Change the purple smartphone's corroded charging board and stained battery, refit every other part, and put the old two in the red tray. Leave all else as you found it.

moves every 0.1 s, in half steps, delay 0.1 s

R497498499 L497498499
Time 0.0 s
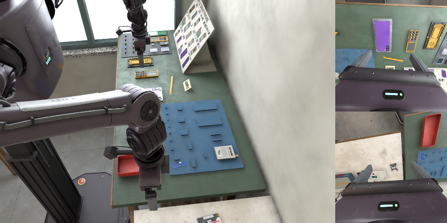C547 R482667334500600500496500600110e422568301 L462691512500600500496500600110e411575543

hold
L497498502500502500500
L499496505500504500500
L498494508501508497500
L497492511501512497500
L499490514501514497500e496490498
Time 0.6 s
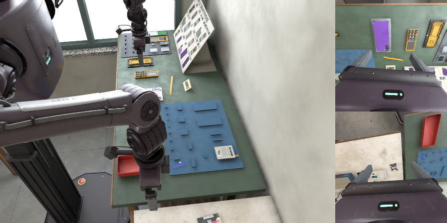C547 R482667334500600500496500600110e422568301 L462690514501600500501500600110e410575543

L500488519501516497500e495484496
L500486519501518497500
L499484522502522496500
L498484524502526496500
L498484524502528496500e486488499
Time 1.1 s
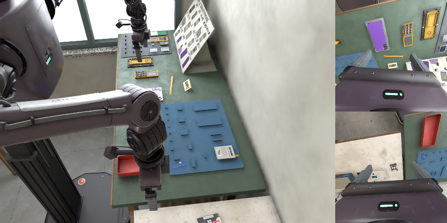C547 R482667334500600500496500600110e422568301 L462687519504600501519499598110e406573544

L498482524502530496500e484488500
L496482525501532495500e478490502
R497500499 L495482524501534495500e473488502
L494482522501538495500e473492502
L494482522501540495500e473500505
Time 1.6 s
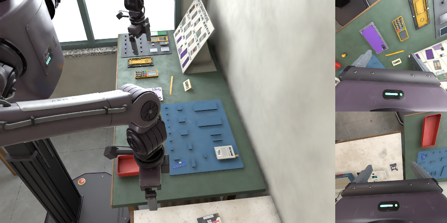C547 R482667334500600500496500600110e422568301 L462682526509600500549496587110e399570545

L496484521500542493500e471504506
L494486517502544492500e470504504
L495486515502546492500e470506504
L496486509501548490500e468510505
L497488507500550488500e466514506
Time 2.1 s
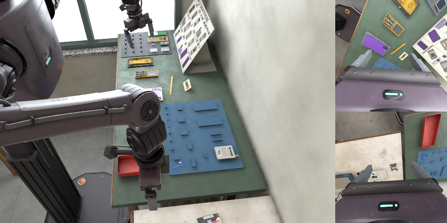C547 R482667334500600500496500600110e422568301 L462679531515599496580490559110e389571546

L497490502502552487500e469520507
L499492498503554486500e474524506
L500494493502556485500e474526506
L503494489502556485500e472530507
L505494485503556482500e480530505
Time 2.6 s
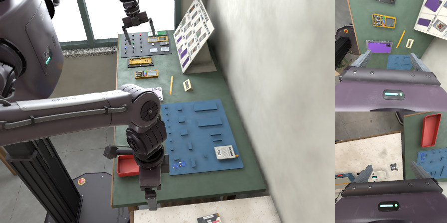C547 R482667334500600500496500600110e422568301 L462676531524596487597478511110e380575547

L508494482505558481500e478528506
L510494478506560478500e482532506
L511496475507560477500e487534505
L513494471506560475500e491534505
L514492468508560474500e491532505
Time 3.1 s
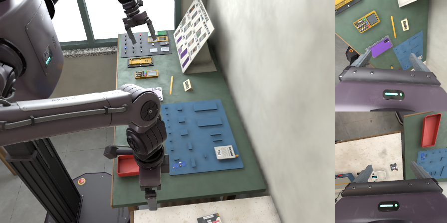C547 R482667334500600500496500600110e422568301 L466675525532591475581460457110e374582548

L517492469510558473500e496530505
L517492466510558473500e505530504
L516490465510556471500e505528501
L516488465512554470500e505524501
L516488465512554470500e508526502
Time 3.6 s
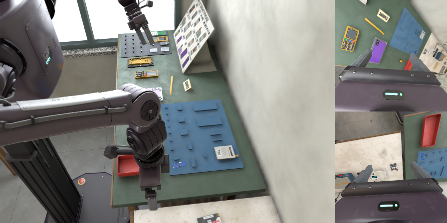C547 R482667335500600500496500600110e422568301 L471673516539585464533450419110e372590549

L517488466512552470500e511524503
L516488467513548471500e510522506
L516486467513546471500e514518503
L514486468513544471500e514516503
L513486471513542471500e514514503
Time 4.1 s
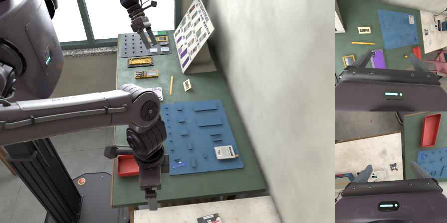C547 R482667334500600500496500600110e422568301 L476670506542578454477460411110e374596550

L512486474512540474500e517510501
L509486476512536477500e517508501
L509486476512532477500e514510501
L508486479510530478500e513510499
L506488483509526480500
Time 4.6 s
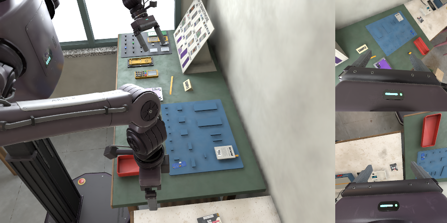C547 R482667334500600500496500600110e422568301 L480667500543574448440480423110e377599550

L505490485508522482500
L503492486507520484500
L503492489506516487500
L502492492506514490500
L500494493505510492500e512506500
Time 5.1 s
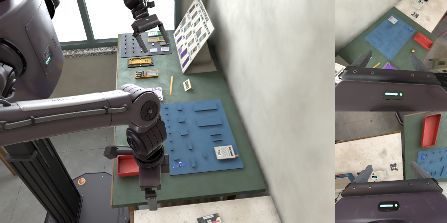C547 R482667334500600500496500600110e422568301 L481664496543571445424496436110e378600550

L500496496503506493500
L498496497
L496500498
hold
hold
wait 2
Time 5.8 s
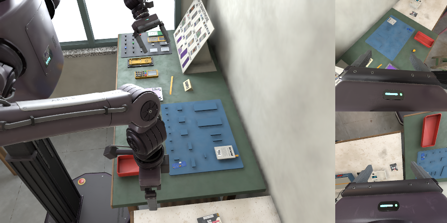C547 R482667334500600500496500600110e422568301 L482664495544571444421500439110e378600550

L496496498
L495496499
hold
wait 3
R497498495
R494498490499498498500
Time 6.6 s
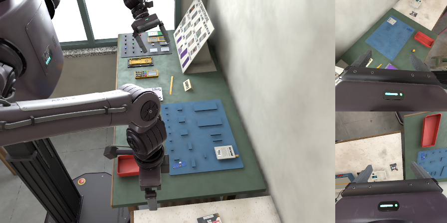C547 R482667334500600500496500600110e422568301 L482664495544571444421500439110e378601550

R491498485499494498500
R490498480497494499500e493494500
R489496474497492499500e491490501
R485496471497490499500e486494497
R482496469496490498500e480496493
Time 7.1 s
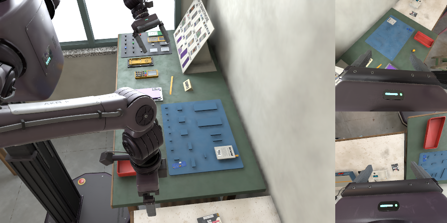C547 R481666330501600498491502600110e419568300 L482664495544571444421500439110e378601550

R480498466495488499500e480496493
R478500464496484500500e480498493
R474500464497482499500e474500492
R471502466497482499500e471502490
R469504467498480501500e473506490
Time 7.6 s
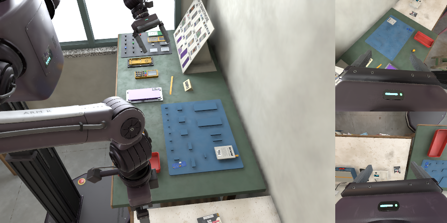C547 R475666321502600495477505597110e411568297 L482664495543571444421500439110e378601550

R466508471499478503500e473508490
R465512477498476501500
R464514482500474500500
R462518488502470503500e468520486
R464522494504468502500e474526488
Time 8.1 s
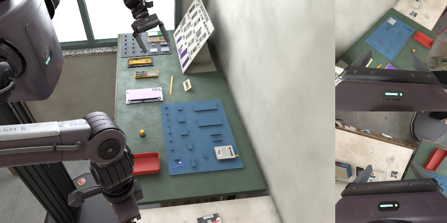C547 R467669314502600495456505590110e401571294 L482664495543571444421500439110e378601550

R464524503504466502500e474530488
R466524513505462501500e477534488
R468526521505458501500e481538488
R470528527505456501500e487540489
R474530534507454500500e489544490
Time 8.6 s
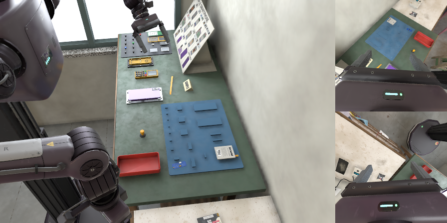C547 R458676316501600501427501568110e393578291 L482663495544571444421500439110e378600550

R477528539509452499500e496544493
R480524545509450499500e498542492
R480522549506448499500e506542494
R484520551505446497500e510540494
R487518552507444496500e515534498
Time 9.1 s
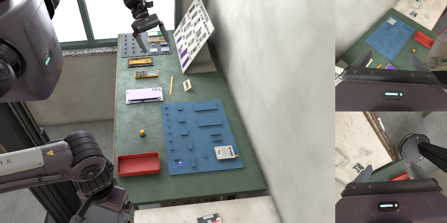C547 R452684327499600508404497527110e392589289 L482664495544571444421500439110e378601550

R489514551507442496500e520528498
R486512548504444495500e522526498
R488510547503444493500e523524500
R489508544503444493500e524522502
R488504538501444495500e526520501
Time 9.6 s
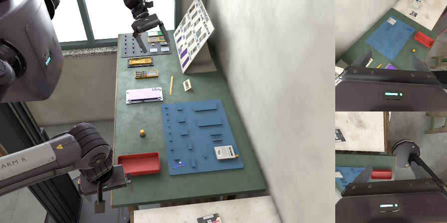C547 R449688341498599512404502472110e397597288 L482664495543571444421500439110e378601550

R489502532499446494500e527518502
R490502529499448494500e527516502
R491502524499450494500e525510504
R491500517497452495500
R491498512495456496500
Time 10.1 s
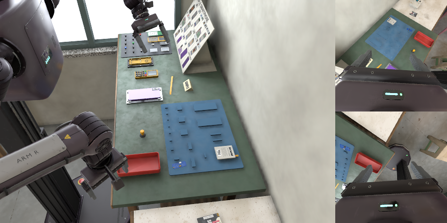C547 R447689350498599510432506427110e403601289 L482664495544571444421500439110e378600550

R492498510495460496500e523504503
R492498507495462496500
R495496503495466496500e520492502
R491498501496470498500
R495498499495472496500e517486501
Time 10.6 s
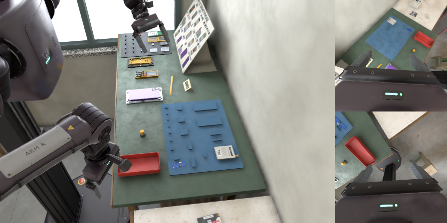C547 R445689353498600505465504406110e408601290 L482664495544571444421500439110e378600550

R493500500496476498500e522470506 Le501500502
R498496497496482498500
R498496497497486499500
R495500499497490499500
R496500498497494499500
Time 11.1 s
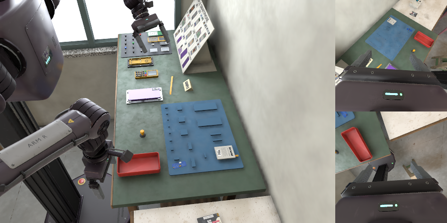C547 R445688353500600501486501401110e411597291 L482664495544571444421500439110e378600550

R496498498500496500500
R499498498
hold
hold
hold
hold
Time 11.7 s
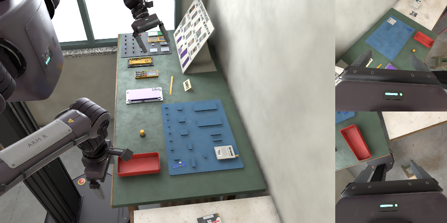C547 R445688353500600500489500401110e411597291 L482664495544571444421500439110e378600550

hold
R495498499
hold
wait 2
B501502501
B502510504
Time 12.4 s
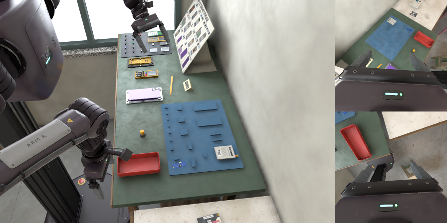C547 R444688353500600500489500401110e411597291 L482664495544571444421500439110e378600550

B504520508
B506530513
B508539517
B510547520
R499498505 B511552522
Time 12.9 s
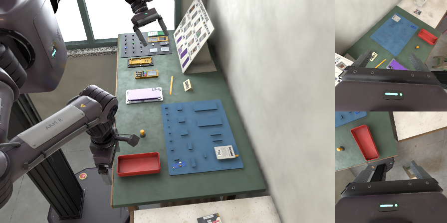C547 R449689368500600501493501400110e419597306 L481663511546571446424500436110e375600564

B511555524
B511556524
B511555524
B510553523
B509549521
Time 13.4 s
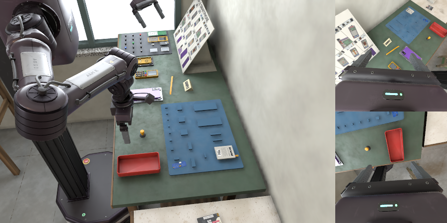C547 R457688407500600500502500400110e432597341 L476664553550571450430500429110e366601594

B509543518
B508536515
B505527511
B503516507
B502506503
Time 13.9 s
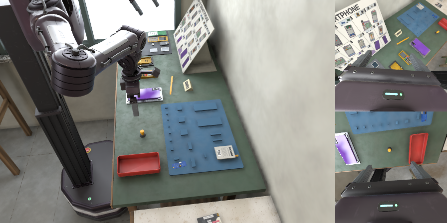C547 R461688436500600500509500400110e440597368 L470664583554570453435500424110e358600616

hold
hold
hold
hold
hold
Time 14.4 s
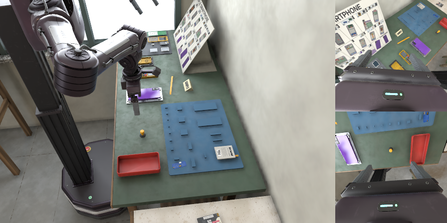C547 R462689436500600501509501400110e441597370 L470663583554571454435500424110e357600618

hold
hold
hold
hold
hold
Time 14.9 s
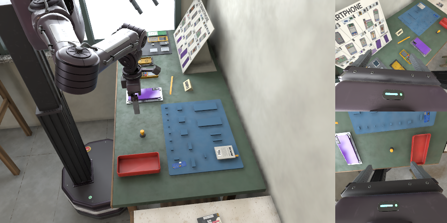C547 R461688437500600500509500400110e441597370 L469664584554571454435500424110e357600618

R497508499e503508501 L497508499e504508502
R498522501e503524501 L498522501e504522502
R500536500e503538501 L497536499e504536502
R499548498e504544502 L499546498e505542501
R498552497e504544502 L499552498e505542501
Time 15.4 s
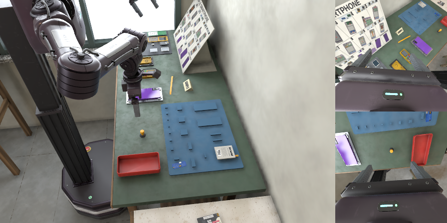C547 R461693437500600500509500400110e441602370 L469669584554571454435500424110e357605618

R499546498e504542502 L499546498e504542502
R497544499e503544501 L497542499e503542501
R496542498e503544501 L497540499e503542501
R496540498e501542502 L497538499e503544501
R497532499e500542500 L497532499e503544501
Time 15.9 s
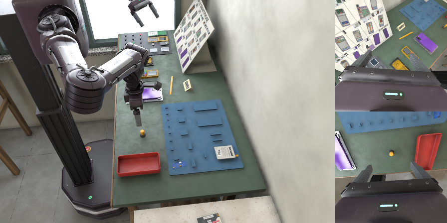C547 R461707437500600500509500400110e442614370 L469682584554571454435500424110e357617618

R499520498e500530500 L499518498e503532501
R499506498
hold
L496500498
hold
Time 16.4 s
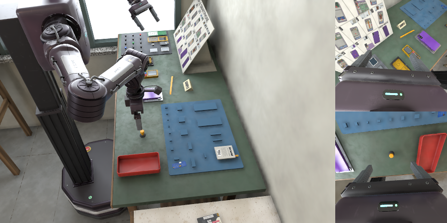C547 R462712437500600500509500400110e441620370 L470687584554570454435500424110e357624618

hold
R495528499500500500467
R491554496500498500460
R488562496500498500460
R489556497500498500460
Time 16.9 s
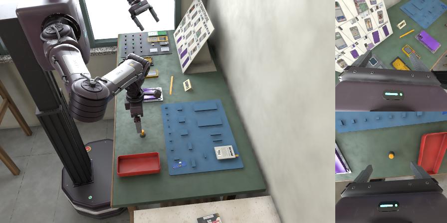C547 R461718437500600500510500400110e442622371 L469687584554571454435500424110e357624618

R493534497
R497510499501500497460
R497500499502500499463
hold
hold
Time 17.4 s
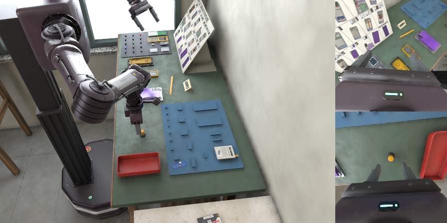C547 R459726436500600500511500401053e444624372 L469687584554571454435500424110e357624618

hold
hold
hold
R510522501
R519544500499502498500
R513544499
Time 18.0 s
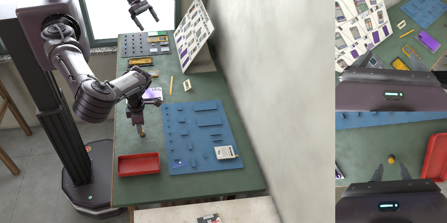C547 R461729437500600500510500401045e445624372 L469687584554571454435500424110e357624618

R504532500500500500500
R497516499
R496504498
hold
R499498498500500500460
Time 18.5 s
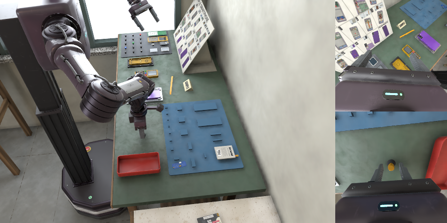C547 R462735437500600500510500401045e449626375 L469687584554571454435500424110e357624618

R500500500500500500460
R500500500500500500460
R497500499500500500461
R497498499
hold
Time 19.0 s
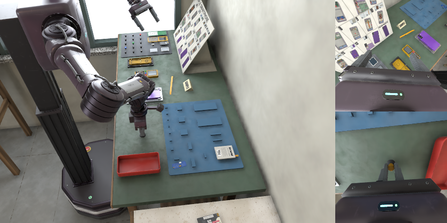C547 R462735437500600500510500401017e449626375 L469687584554571454435500424110e357624618

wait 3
R499500498
hold
hold
R499476498
R499452498
R497444499
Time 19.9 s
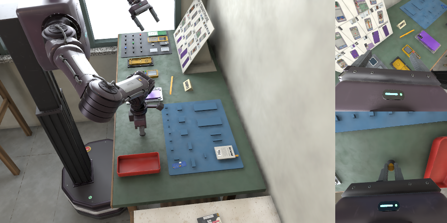C547 R463732437500600500510500401016e448626374 L469687584554571454435500424110e357624618

R497450499
R499470498
R499490498
hold
hold
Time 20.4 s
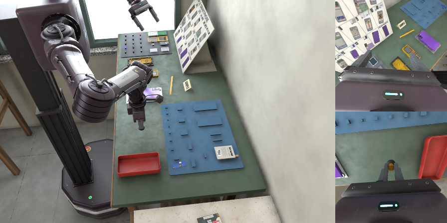C547 R462723437500600500510500401016e445623372 L469687584554571454435500424110e357624618

B500499500
B502491502
B504479504
B506472505
B505475504
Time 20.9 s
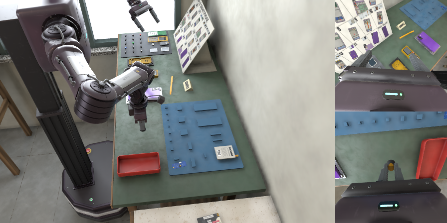C547 R465723433500600499511499401016e447623368 L470687581554570454436500423110e358624614

B503486502
hold
hold
hold
hold
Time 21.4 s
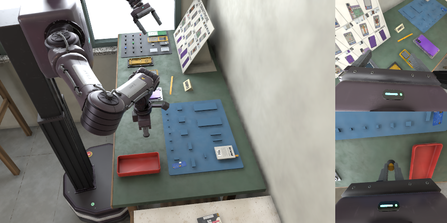C547 R468723428500600500512500401016e452623363 L473687576555570455436500423110e360624607

hold
hold
hold
hold
hold
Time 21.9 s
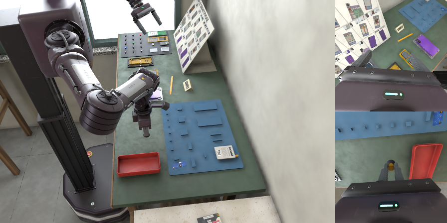C547 R468723427500600500511500401016e451623363 L473687575554571455436500423110e360624607

R486498543 L478518467501512497460
R477500583 L461536430499524494460
R474500597 L457542421499526494460
R474500597 L455542420499526494500
R473498595e579514605 L455542420499526494460
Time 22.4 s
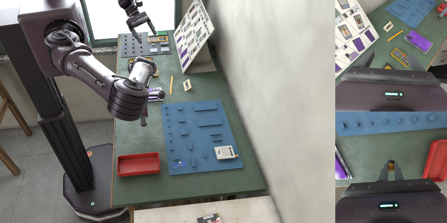C547 R464723445500600499512499401016e466626375 L465695561549568446424502435087e359624607

R470498595e569510612 L452540419500528493460
R472498594502502499500e557500622 L452540419500528493460
R472500594e545496622 L453542421499526494460
R473500595e534488624 L455542420499526494460
R475498594e520486623 L456542422499526494460
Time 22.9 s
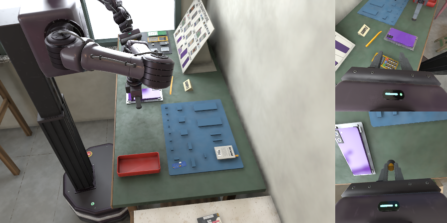C547 R457724472500600500510500401016e484627407 L453707539537565434410507457040e364624608

R474498593500500500500e506496615 L453540421499526494467e559508509
R473502591e498496610 L453540421500528493500e559522505
R475512580e491492598 L454540418499528494500
R481518562e487504573 L457542421499526494500
R489512532e493508535 L465544425501520490500
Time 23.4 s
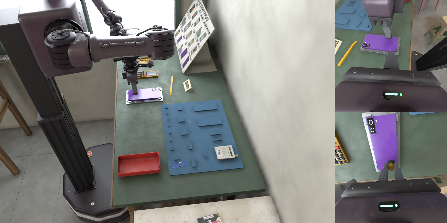C547 R450725497500600499510499401016e486625440 L440719517522562425403513481000e380628611

L474544425502514485500
L484544426504506479500
R499498498 L493540437504500479500
L495524464502500487500
hold
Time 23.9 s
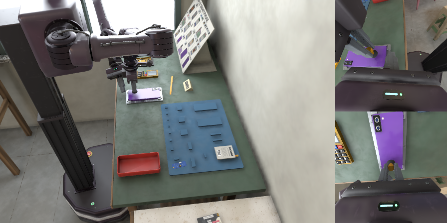C547 R450726500500600500510500401016e485626444 L435731498525561424404528491000e397641607

hold
hold
hold
hold
R499500494 L501500497
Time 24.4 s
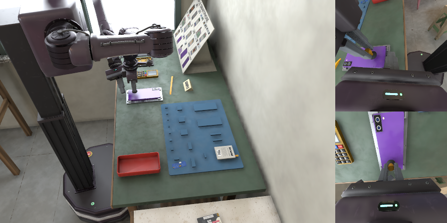C547 R449726500500600500510500401016e485626444 L435731498526560424405529491000e398642606

R500500493 L501500497
hold
hold
hold
R499500498 L506514494
R499504498 L511524491501500497500
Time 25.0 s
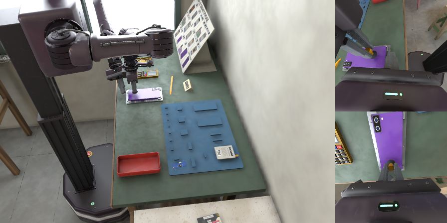C547 R450727499500600500510500401016e485626444 L435731498526560424405529491000e398642606

R499508498497500499500 L511516491
R498506497 L510504497
R496506498 L510500501
R496506498 L509498499
R499506498 L506500499
